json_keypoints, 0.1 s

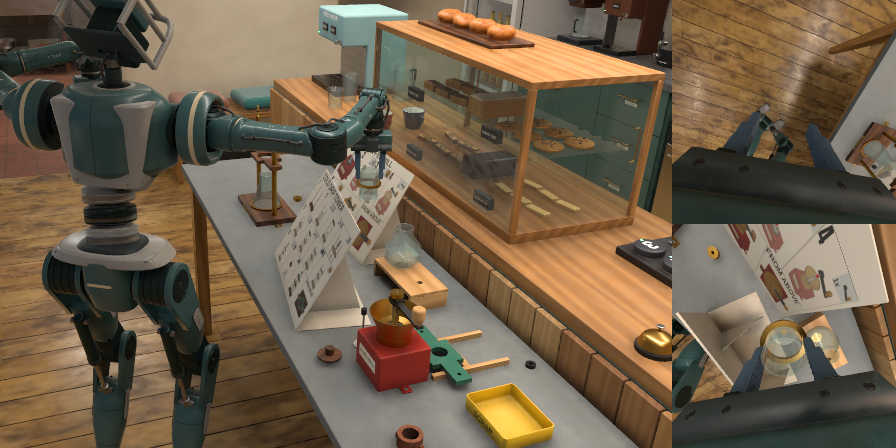R 291 -599 279, -1 0 -100, 23 -97 0, 53. L 441 282 337, 1 1 -100, 62 -79 0, 65. Base. Camera -1574 -834 982, 90 16 -42, 18 -98 3
{"right": {"points": [293.1, -598.5, 399.3, 282.9, -563.8, 279.3, 299.9, -634.4, 279.4]}, "left": {"points": [440.3, 281.5, 457.3, 467.6, 249.1, 337.3, 415.2, 315.6, 337.4]}, "base": [0.0, 0.0, 0.000]}

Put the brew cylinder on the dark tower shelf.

{"right": {"points": [340.7, -565.0, 404.3, 332.0, -533.9, 284.3, 346.0, -597.2, 284.4]}, "left": {"points": [440.3, 281.7, 457.2, 467.5, 249.3, 337.2, 415.2, 315.7, 337.2]}, "base": [-0.1, 0.0, 0.000]}
